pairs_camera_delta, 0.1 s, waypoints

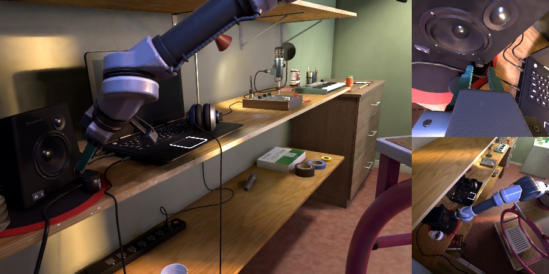R -255 47 654, -54 58 61, 23 -59 77, 28. Camera 1194, -5 -96 -28

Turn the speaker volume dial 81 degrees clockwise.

position x=-14 y=+14 z=+13 rotation rx=+0.0 ry=-0.2 rz=+0.1
